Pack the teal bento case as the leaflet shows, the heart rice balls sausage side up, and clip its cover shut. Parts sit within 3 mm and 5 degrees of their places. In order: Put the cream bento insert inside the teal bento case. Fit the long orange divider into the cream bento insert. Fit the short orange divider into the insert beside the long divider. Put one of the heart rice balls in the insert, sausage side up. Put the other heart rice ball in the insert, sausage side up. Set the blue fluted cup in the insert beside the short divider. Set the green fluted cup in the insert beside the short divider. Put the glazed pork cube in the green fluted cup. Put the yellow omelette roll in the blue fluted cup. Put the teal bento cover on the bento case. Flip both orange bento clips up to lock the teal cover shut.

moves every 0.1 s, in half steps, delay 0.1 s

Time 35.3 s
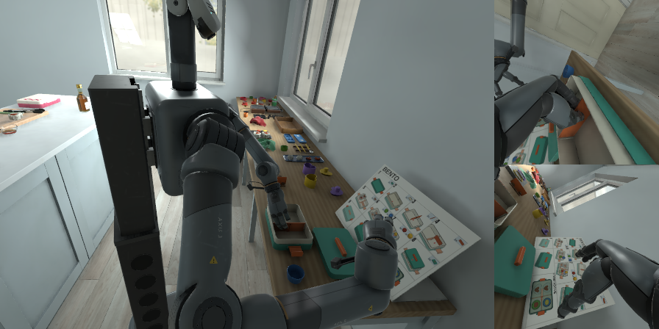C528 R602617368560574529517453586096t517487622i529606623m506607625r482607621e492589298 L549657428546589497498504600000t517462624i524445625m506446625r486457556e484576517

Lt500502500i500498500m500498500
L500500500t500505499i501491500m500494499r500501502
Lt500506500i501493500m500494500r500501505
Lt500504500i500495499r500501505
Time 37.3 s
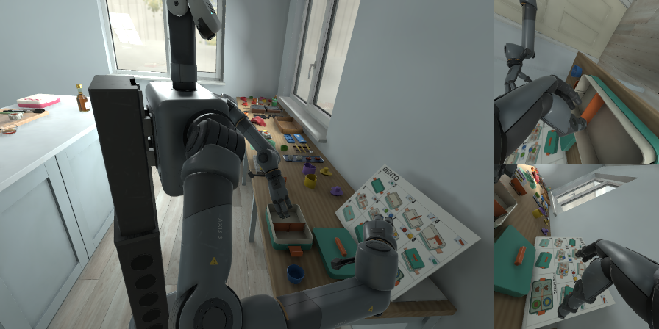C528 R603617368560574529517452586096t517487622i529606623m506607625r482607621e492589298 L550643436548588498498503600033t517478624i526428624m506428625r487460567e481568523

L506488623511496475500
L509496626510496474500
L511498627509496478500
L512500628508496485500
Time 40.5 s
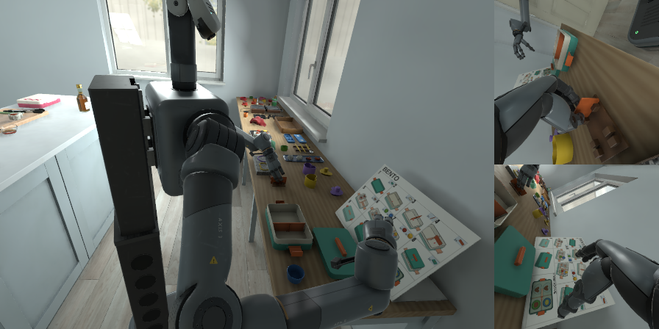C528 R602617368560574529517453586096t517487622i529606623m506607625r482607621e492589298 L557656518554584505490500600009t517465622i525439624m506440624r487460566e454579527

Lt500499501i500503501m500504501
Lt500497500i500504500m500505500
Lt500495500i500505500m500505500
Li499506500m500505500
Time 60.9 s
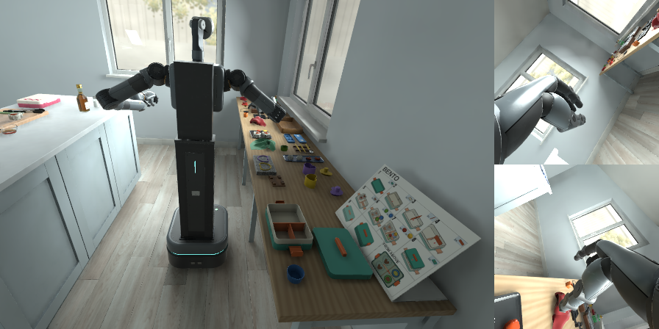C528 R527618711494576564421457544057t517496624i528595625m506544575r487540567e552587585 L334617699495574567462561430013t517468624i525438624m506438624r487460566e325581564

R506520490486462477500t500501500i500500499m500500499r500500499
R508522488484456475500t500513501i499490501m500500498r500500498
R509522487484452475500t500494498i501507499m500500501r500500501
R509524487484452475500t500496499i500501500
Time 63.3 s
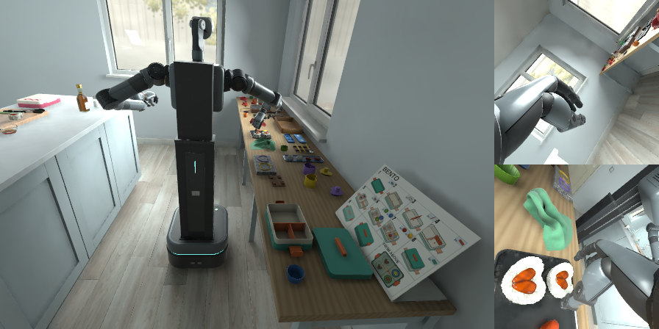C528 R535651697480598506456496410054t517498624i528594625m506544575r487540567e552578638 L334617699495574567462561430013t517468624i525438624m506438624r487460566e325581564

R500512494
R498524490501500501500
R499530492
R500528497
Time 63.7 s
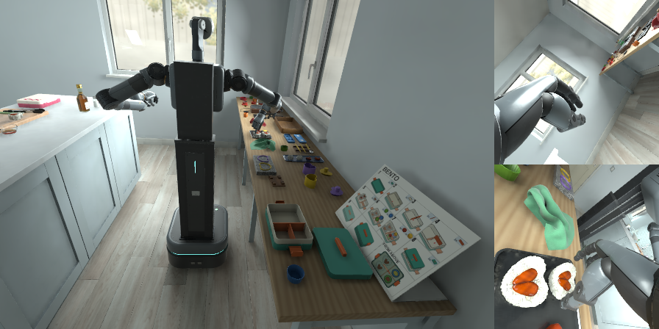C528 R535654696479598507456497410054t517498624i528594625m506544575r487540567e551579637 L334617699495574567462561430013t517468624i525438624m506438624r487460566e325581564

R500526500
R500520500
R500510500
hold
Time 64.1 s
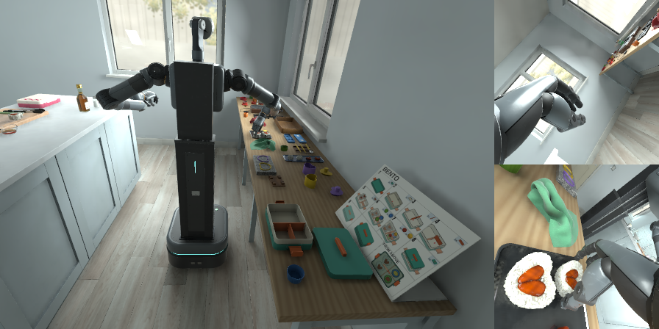C528 R535659696479598507456497410054t517498624i528594625m506544575r487540567e550581638 L334617699495574567462560430013t517468624i525438624m506438624r487460566e325581564

hold
Rt500503500i500498500
Rt500508500i499492500
Rt500512500i499489500
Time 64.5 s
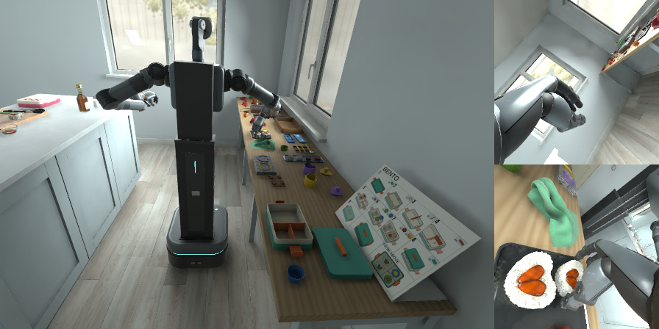C528 R535659696479598507456497410052t517500624i528593625m506544575r487540567e550581638 L334617699495574567462560430013t517468624i525438624m506438624r487460566e325581564

Rt500502500i500499500
Rt500505500i500497500m500500498r500500498
Ri500496500m500500497r500500497
hold
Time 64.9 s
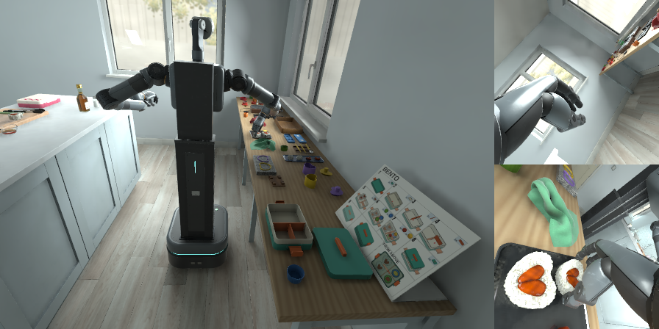C528 R535659696479598507456497410046t517504624i527589625m506544574r487540566e550581638 L334617699495574567462561430013t517468624i525438624m506438624r487460566e325581564

Rm500500497r500500497
Rm500500497r500501498
Rr500501498
hold
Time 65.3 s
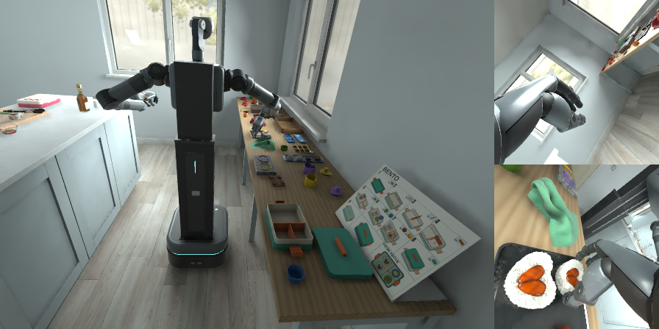C528 R535659696479598507456497410044t516506623i527587625m506544570r487541562e550581638 L334617699495574567462561430013t517468624i525438624m506438624r487460566e325581564

R500496500
R500480500
R500460500500502500500
R500442500500504500500e516482485
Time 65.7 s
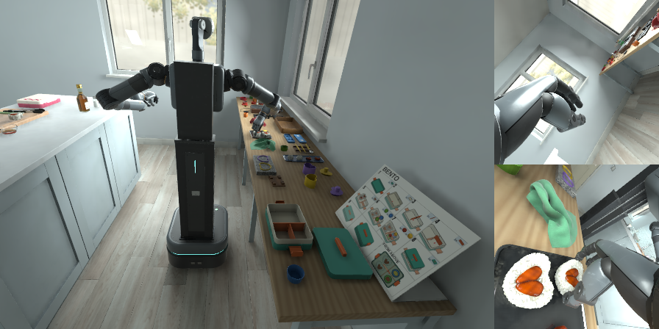C528 R535657696479598507456497410043t516506623i527587625m506544569r487541561e550581638 L334617699495574567462560430013t517468624i525438624m506438624r487460566e325581564

R500432503500506500500e517480483
R499432507500518500500
R497438513500534500500
R495450517499544501500
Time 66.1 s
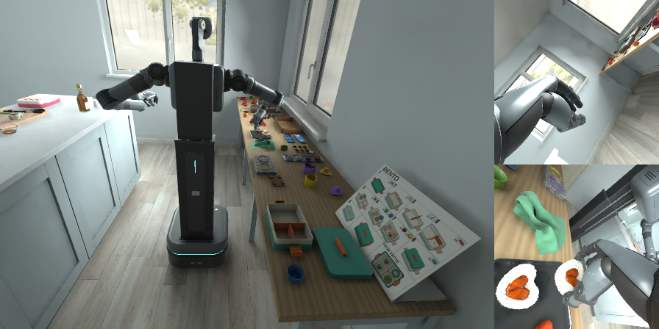C528 R534643697481598509447497415043t516506623i527587625m506544569r487541561e554576634 L334617699495574567462561430013t517468624i525438624m506438624r487460566e325581564

R497464519499550501500
R496476520500550500500
R494478519500548500500t501504500
R494482516501542501500
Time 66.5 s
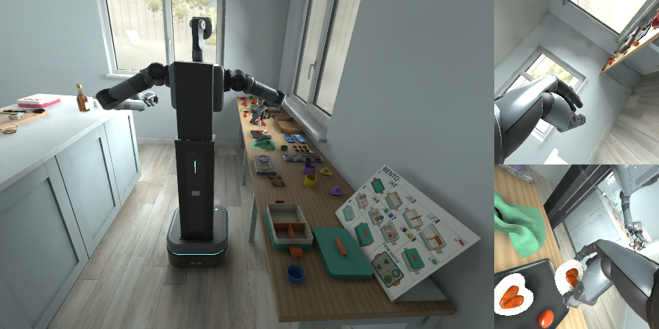C528 R533635702485598515420497440043t516506623i527587625m506544569r487541561e557574630 L334617699495574567462560430013t517468624i525438624m506438624r487460566e325581564

R497486513501534501500
R499490510500526500500t500504500i500496500
R499492507500516500500
R499496501500508500500
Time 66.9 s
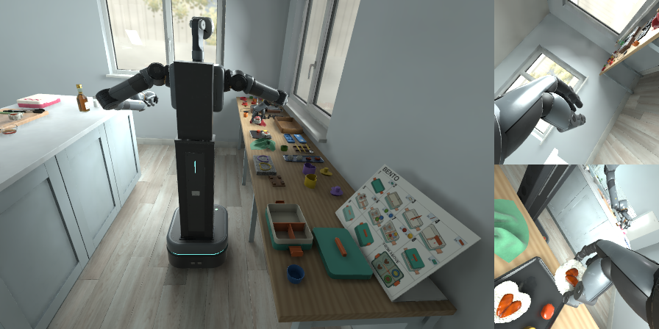C528 R533633704489598518408497460042t517507623i527587625m506544569r487541561e559573625 L334617699495574567462561430013t517468624i525438624m506438624r487460566e325581564

hold
hold
R500500500
hold
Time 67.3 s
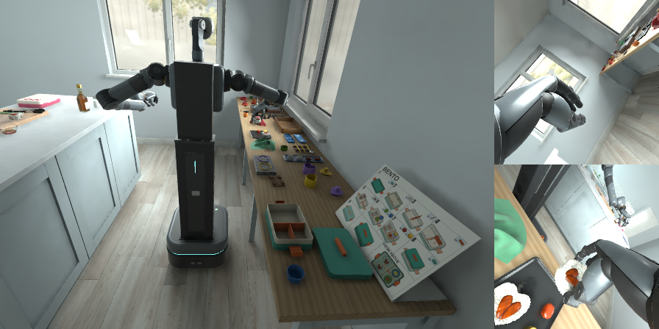C528 R533632705489598519407497462042t516507623i527587625m506544569r487541561e559573624 L334617699495574567462560430013t517468624i525438624m506438624r487460566e325581564

hold
B500500499
B497500495
B492500487
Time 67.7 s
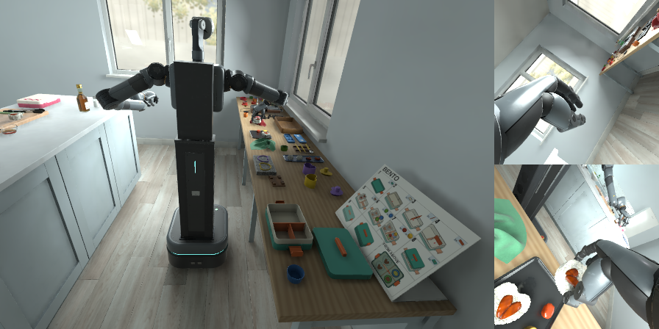C528 R533632704489598518407497462042t516507623i527587625m506544569r487541561e559573624 L335617699496574567462560430013t517468624i525438624m506438624r487460566e325581564

B486500476
R502498494 B481501465
L503496497 B476501456
B471501450
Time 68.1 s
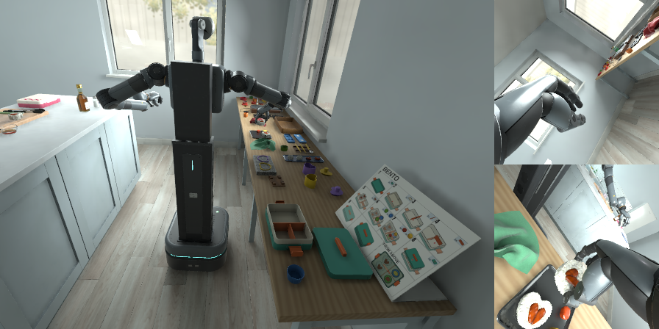C528 R542632690491598519405497470042t516507623i527587625m506544569r487541561e562573611 L344617701501574567457560433013t517468624i525438624m506438624r487460566e324581566

R501498499 B466502444
L500500497 B462502436
L501498496 B459503431
B456503427
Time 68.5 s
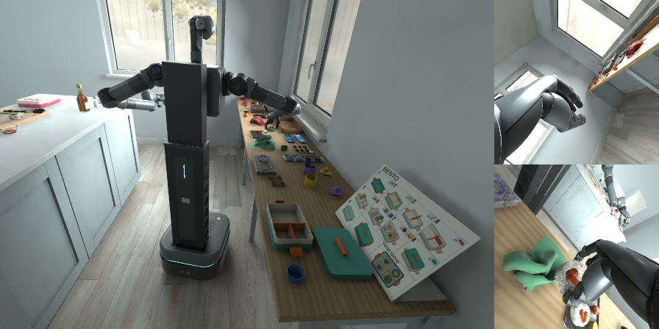C528 R560632655494598521401497487042t516507623i527587625m506544569r487541561e564573576 L366617700513574566446560442013t517468624i525438624m506438624r487460566e322581571

R500498497500502500500 L500500500 B454503423
B453504421
B452504418
B452504419
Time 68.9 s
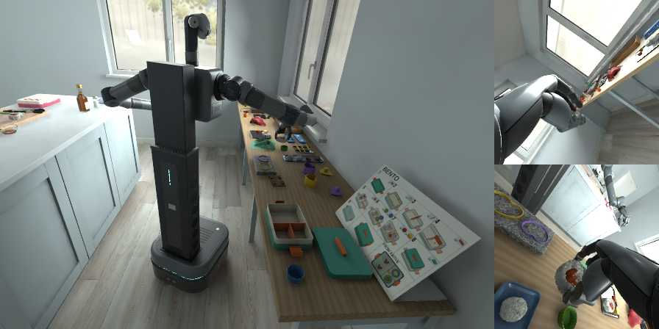C528 R572632604499598521401496512042t516507623i527587625m506544569r487541561e558573527 L395617694528574561433560456013t517468624i525438624m506438624r487460566e322581579

B453504422
B453504423
B455504426
B458503432
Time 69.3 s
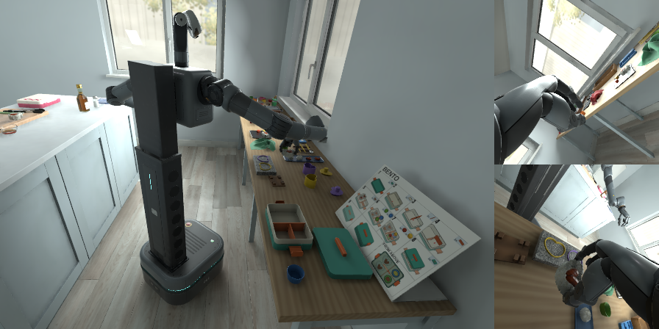C528 R573632557504598521405496532042t516507623i527587625m506544569r487541561e540573479 L419617683540574554426560472013t517468624i525438624m506438624r487460566e323581587

B461503437
B465502442
B469502448
R500500503 L499500501 B474502457
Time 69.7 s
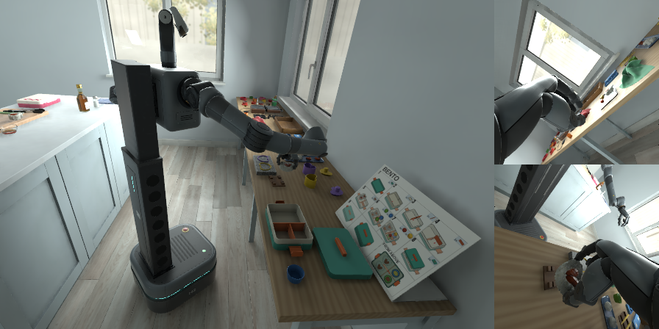C528 R564632513508598520414496550042t516507623i527587625m506544569r487541561e516573444 L438616667550574545421560487013t517468624i525438624m506438624r487460566e325581593

B479501465
R502500504 B485501475
L500502503 B490501483
R502500507 L499502504 B495501490
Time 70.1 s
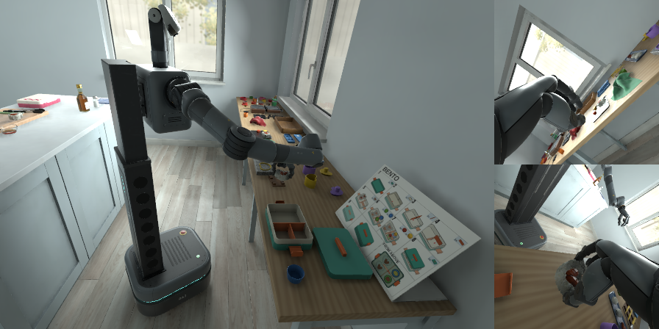C528 R555632490510598519420497560042t516507623i527587625m506544569r487541561e501573427 L447616657555574539421561496013t517468624i525438624m506438624r487460566e327581595

R502500504500498500500 B502501491
B511501481
R503502500 L504502501 B520500463
B528499445
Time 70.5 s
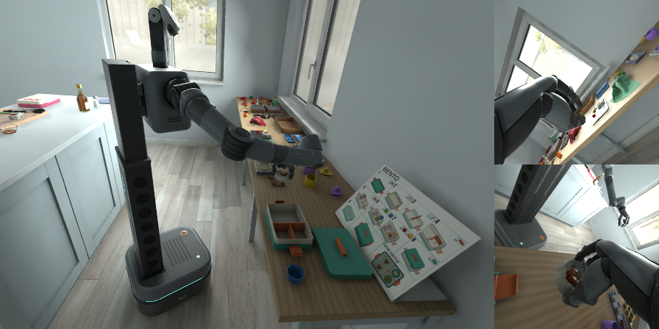C528 R556632487511598519421497561042t516507623i527587625m506544569r487541561e500573425 L452616657556574537421561498013t517468624i525438624m506438624r487460566e329581597

R504504498 L508502499 B535498432
R503502497500502500500 L507500498 B540498426
R501500496 B542497421
B543497419
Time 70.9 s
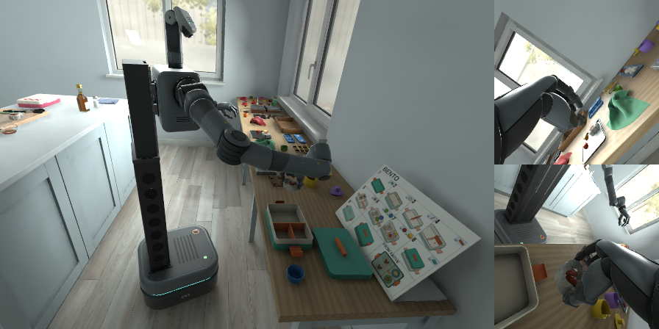C528 R563632467514598516434497575042t516507623i527587625m506544569r487541561e496573417 L493617653562574526421561513013t517468624i525438624m506438624r487460566e357581615

B542496422
B540497428
B535497437
R499498501 B529498450
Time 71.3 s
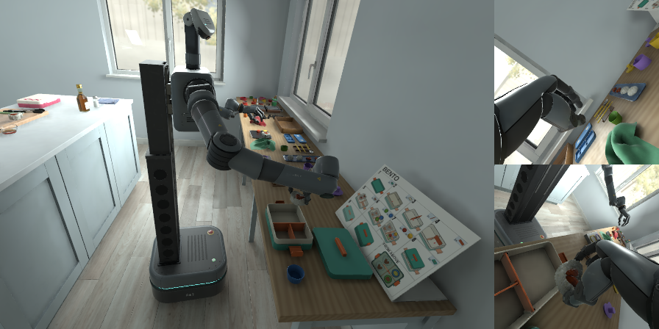C528 R566632442517598513452497588042t516507623i527587625m506544569r487541561e489573407 L538617639566575512426560529013t517468624i525438624m506438624r487460566e398581632

B521498464
L493498502 B512499481
R497498503
L493498505
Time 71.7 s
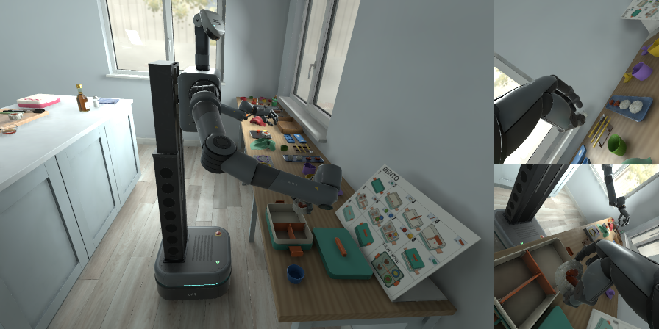C528 R566633431518598511461497592042t516507623i527587625m506544569r487541561e485573403 L556617629566575506429560536013t517468624i525438624m506438624r487460566e420581636

hold
hold
hold
L501500499
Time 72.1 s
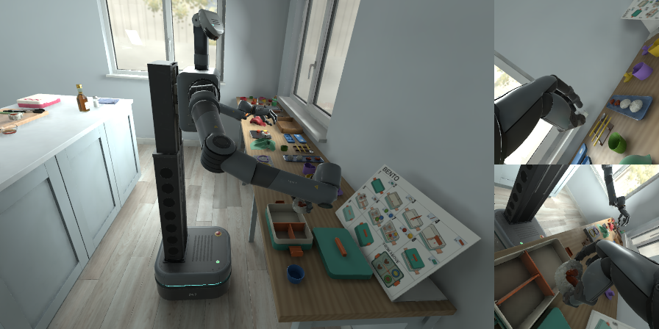C528 R566632432519598511460497592042t516507623i527587625m506544569r487541561e486573403 L554617631567574506429561536013t517468624i525438624m506438624r487460566e419581636

hold
hold
hold
hold
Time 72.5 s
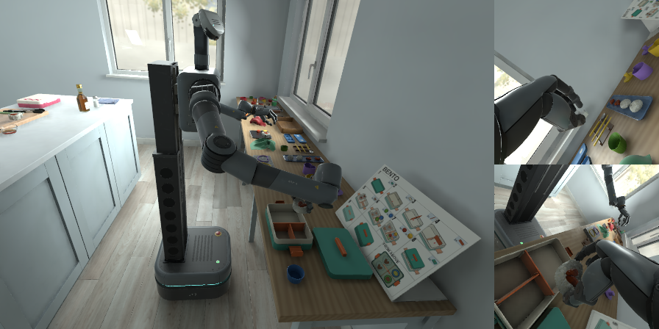C528 R566632432519598511460497592042t516507623i527587625m506544569r487541561e486573403 L554617630567574507429561536013t517468624i525438624m506438624r487460566e419581636

R499502504500508500500 B500500500
R498506509500516500500
R498510514500524500500
R497512519500532500500
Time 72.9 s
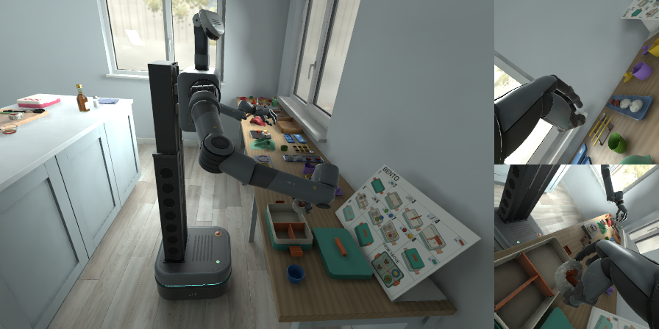C528 R566633433519598510468497595042t516507623i527587625m506544569r487541561e484573403 L554617630566574506429560536013t517468624i525438624m506438624r487460566e419581636

R497514524500540500500
R496518529500546500500
R496520529501550501500
R495522527501548501500
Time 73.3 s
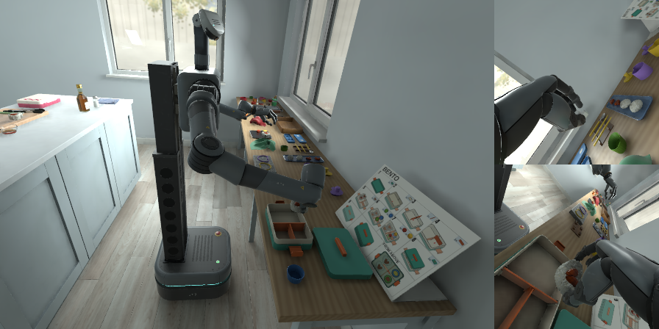C528 R565637439521598503498497600042t516507623i527587625m506544569r487541561e477573401 L554617630566574506429560536013t517468624i525438624m506438624r487460566e419581636

R496524523500542500500
R498526520501534499500
R500526516501524499500
R499526510500514500500
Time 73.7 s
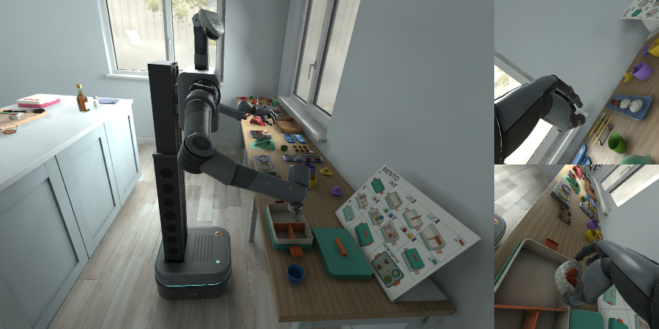C528 R565642443521598498525496597042t516507623i527587625m506544569r487541561e471573401 L554617630567574506429561536013t517468624i525438624m506438624r487460566e419581636

R499518504500506500500
R499508501500502500500
hold
hold
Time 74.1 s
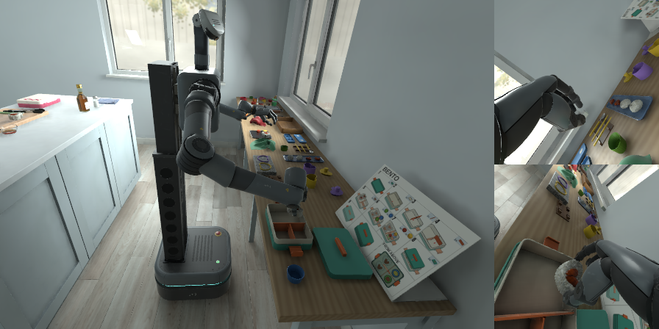C528 R564646444520598497532496595042t516507623i527587625m506544569r487541561e470574401 L554617630566574507429560536013t517468624i525438624m506438624r487460566e419581636

hold
R500500497504494498500
R501506496508490499500
R500526497506490500500
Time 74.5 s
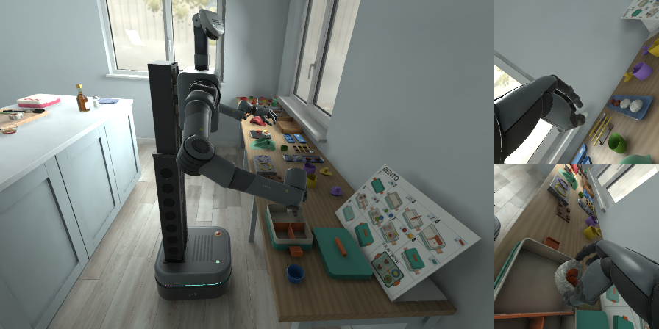C528 R564646444521598498530495595042t516507623i527587625m506544569r487541561e470575401 L554617630567574506429560536013t517468624i525438624m506438624r487460566e419581636

R500542500503494500500
R500544500
R500540500
R500530500
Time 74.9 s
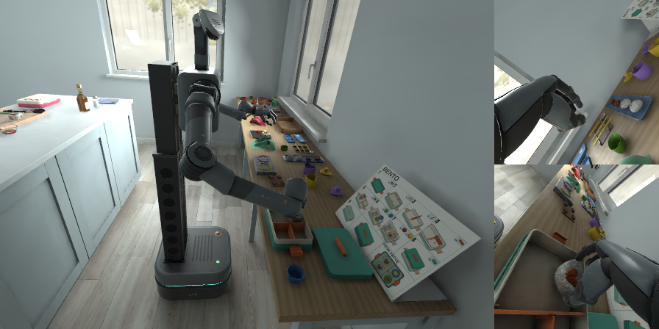C528 R564654444521598503526492596042t516507623i527587625m506544569r487541561e471581404 L554617630566574506429560536013t517468624i525438624m506438624r487460566e419581636

R500524500
R500514500t501502500i500498500m500500501r500500501
Rt500498500i500502500m500500504r500499503
Rt500495500i500504500m500500505r500499505
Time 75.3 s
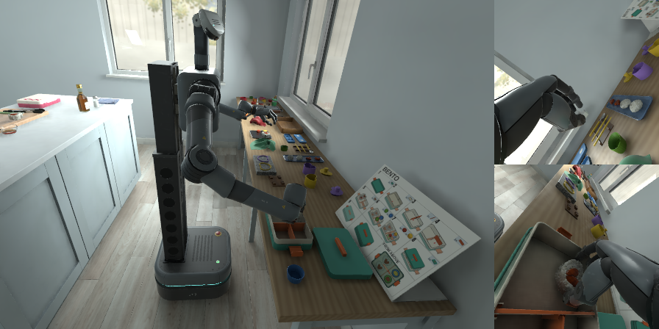C528 R565659444521598503526492596042t517507623i527587625m506544570r487541562e472584405 L554617630567574507429560536013t517468624i525438624m506438624r487460566e419581636

Rt500495500i500504500m500500504
hold
Rm500500501
hold
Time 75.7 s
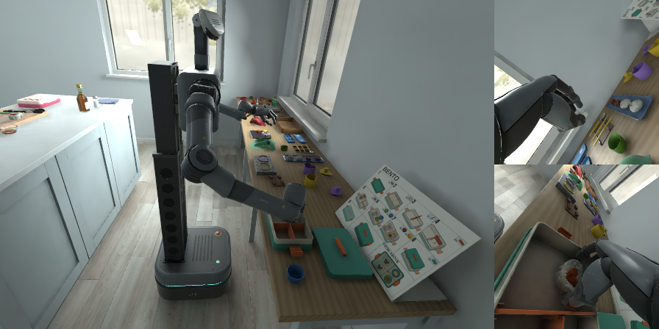C528 R565659444521598502526492596049t517502623i528591625m506544574r487540566e472584405 L554617630567574506429560536013t517468624i525438624m506438624r487460566e419581636

R500498500
R500488500
R500478500
R500474500e494492495
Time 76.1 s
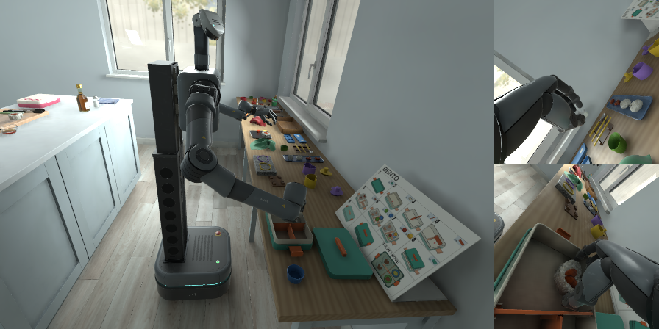C528 R565658444521598502526492596050t516501623i528591625m506544575r487540566e471584405 L554617630567574506429560536013t517468624i525438624m506438624r487460566e419581636

R500476500
R500486500
R500494500
hold
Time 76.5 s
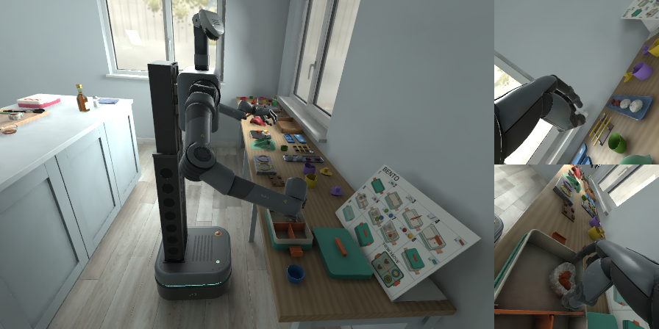C528 R565653444521598502526492596050t516501623i528591625m506544575r487540566e471582404 L554617630567574506429561536013t517468624i525438624m506438624r487460566e419581636

hold
R501500499499496504500t501503500i500497500
R503500500499492510500t500509500i499491500
R506498500498488514500t500513500i499488500
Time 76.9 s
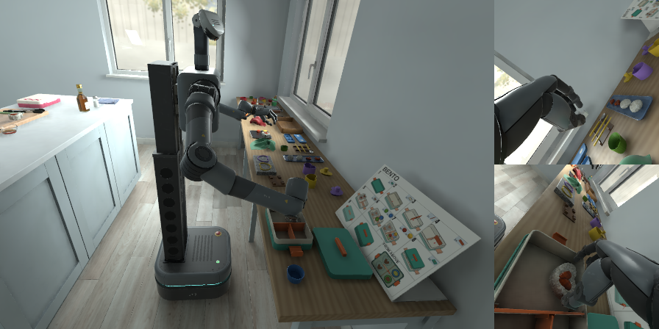C528 R565653444519598502524493597047t517503623i527589625m506544575r487540566e471581404 L554616630567574506429561536013t517468624i525438624m506438624r487460566e419581636

R506500500498484517500t500512500i499488500
R507498498497482519500t500511500i499490500
R506498500498484517500t500501500i500497500m500500499
R504498501498488514500t500497500i500499500m500500501
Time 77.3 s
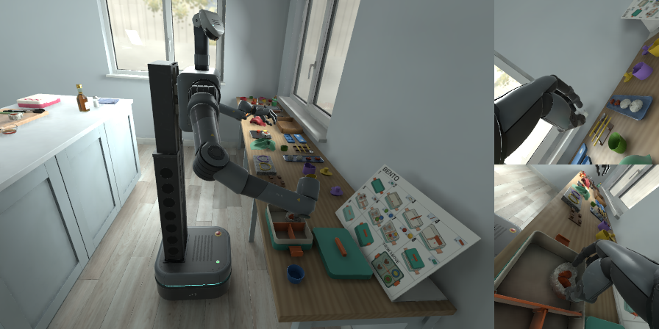C528 R565653443506600502513497599026t517517623i526575625m506544575r487540566e480581405 L554617630566574507429560536013t517468624i525438624m506438624r487460566e419581636

R503500500499492510500t500501500i500498500
R503500500499496504500m500500501
R500502500499498501500t500505500
R499508501t500504500i500496500m500500498r500500499
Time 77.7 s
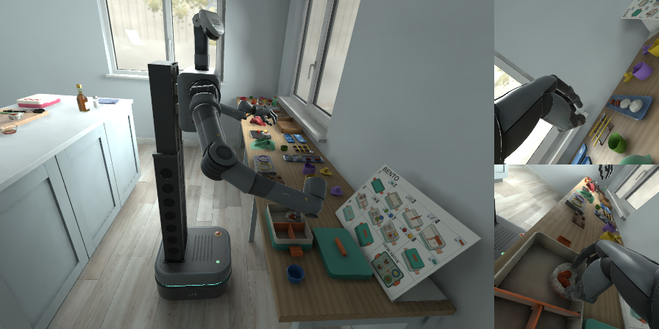C528 R566653443500600501508499600025t517517624i526573625m506544575r487540566e486581407 L554617630566574507429560536013t517468624i525438624m506438624r487460566e419581636

R500516500t500501500i500500499m500500499r500500501
R500516500t500501500i500501500
R500512500m500500501r500500501
R497508500
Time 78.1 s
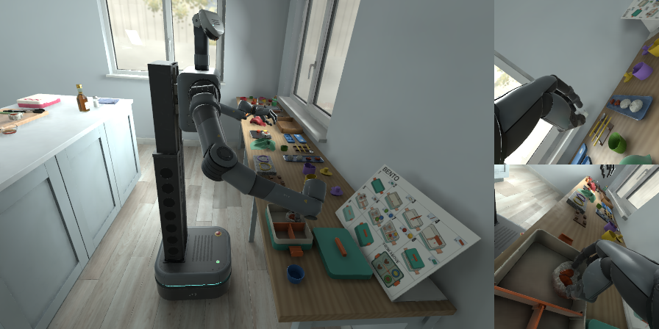C528 R566655443500600501508499600022t517519624i526572624m506544574r487540567e486582408 L554617630567574506429561536013t517468624i525438624m506438624r487460566e419581636

R494506500
R494506500
R494504500
R494500500
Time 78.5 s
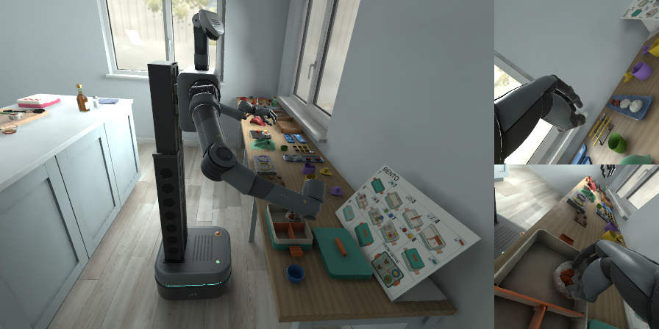C528 R565655444500600501508499600022t516519624i526573625m506544575r487540567e486582408 L554617630567574506429561536013t517468624i525438624m506438624r487460566e419581636

R497494500
R500486500i500501500
R500482500
R500488500
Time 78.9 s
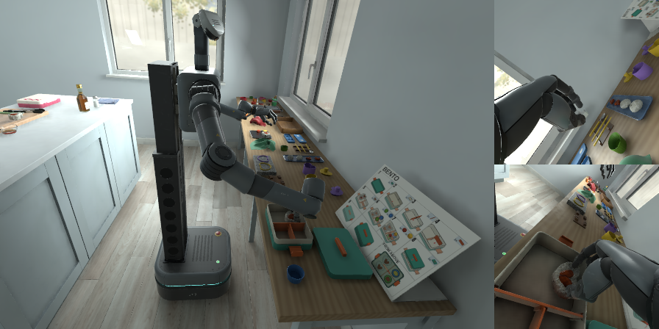C528 R565653444500600501508499600022t517520624i526573625m506544575r487540567e485582407 L554617630567574506429561536013t517468624i525438624m506438624r487460566e419581636

hold
R500498500
Ri500499500
hold
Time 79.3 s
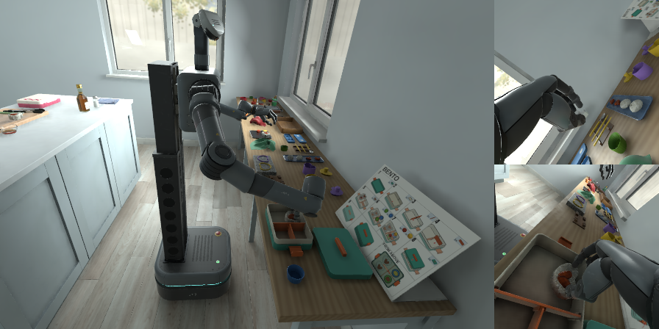C528 R565652444500600501508499600023t517520624i526574625m506544575r487540567e485581406 L554617630567574506429561536013t517468624i525438624m506438624r487460566e419581636

hold
R499500499500496500500
R499500499500494500500
R501500499500494500500
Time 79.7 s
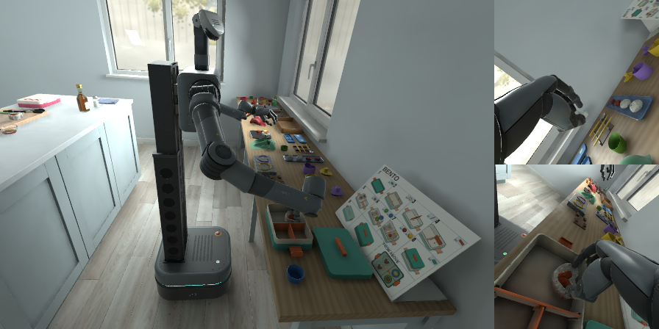C528 R565652443500600501507499600022t517520624i526573625m506544575r487540567e485581406 L554617630567574506429561536013t517468624i525438624m506438624r487460566e419581636

R501502499500494500500
R500508500
R499516501
R500516500
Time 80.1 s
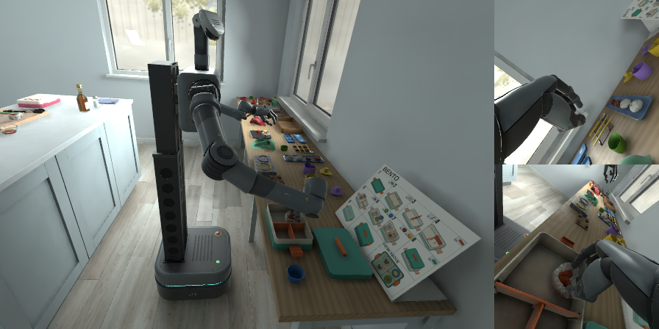C528 R565654443500600501503499600022t517520624i526573625m506544575r487540567e487581407 L554617630567574506429560536013t517468624i525438624m506438624r487460566e419581636

R500512500
R500506500500506500500
R499504499500512500500
R499504499500514500500
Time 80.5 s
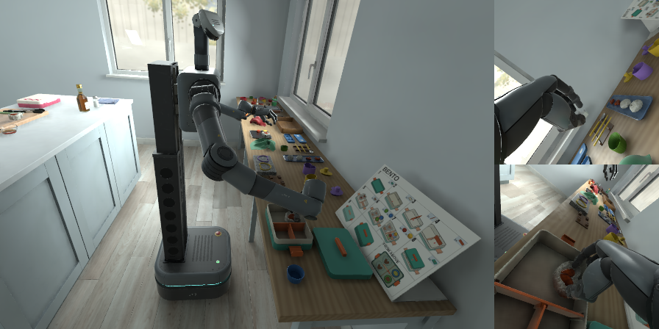C528 R565655443500600501506499600022t517520624i526573625m506544575r487540567e487582408 L554617631567574506429561536013t517468624i525438624m506438624r487460566e419581636

R499502499500512500500i500501500
R501498499500508500500
R500492500
R500486500
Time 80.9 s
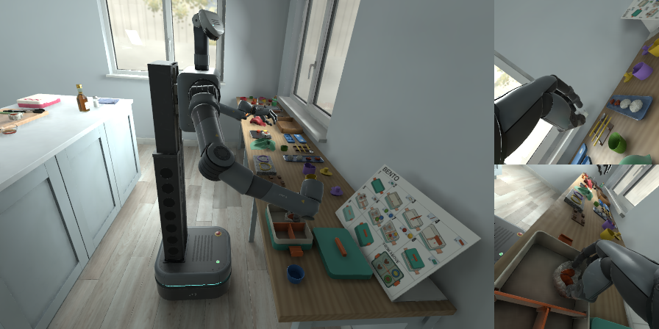C528 R565655443500600501513499599022t517520624i526573625m506544575r487540567e484582407 L554617630567574506429561536013t517468624i525438624m506438624r487460566e419581636

R500482500
R500486500
hold
hold
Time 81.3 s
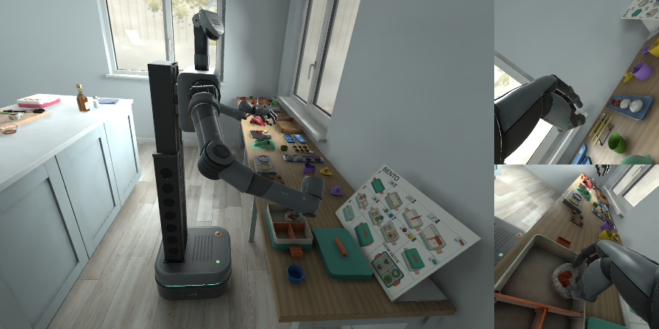C528 R565652443500600501513499599022t517520624i526574625m506544575r487540567e484580406 L554617630567574506429561536013t517468624i525438624m506438624r487460566e419581636

hold
Lt499502500i500497501
Lt499511502i501487503m500506496
Lt499526502i502472503m500517477
